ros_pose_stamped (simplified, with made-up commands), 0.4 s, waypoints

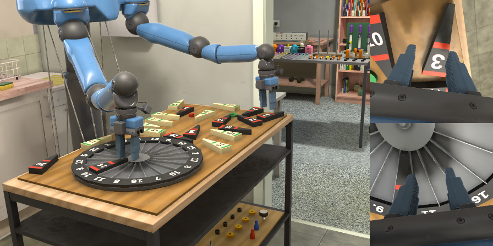R 588 -551 72, -1 -6 -100, 100 3 -1, 42. L 760 184 65, 5 -1 -100, 88 -47 5, 47. Base. Camera 1450 -1587 569, -51 81 -29, 85 52 -5
right_pose: {position: {x: 0.5885, y: -0.5512, z: 0.0716}, orientation: {x: 0.696, y: 0.718, z: -0.023, w: 0.017}}
right_gripper: {position: 0.0424}
left_pose: {position: {x: 0.7604, y: 0.1843, z: 0.0653}, orientation: {x: 0.857, y: 0.514, z: 0.021, w: 0.016}}
left_gripper: {position: 0.0471}
base: {forward: 0.0000, left: 0.0000, turn_left: 0.000}

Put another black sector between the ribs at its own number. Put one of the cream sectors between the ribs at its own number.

right_pose: {position: {x: 0.6524, y: -0.4239, z: 0.0713}, orientation: {x: 0.519, y: 0.855, z: -0.016, w: 0.008}}
left_pose: {position: {x: 0.7755, y: 0.1823, z: 0.0554}, orientation: {x: 0.856, y: 0.514, z: 0.054, w: 0.036}}
left_gripper: {position: 0.0417}
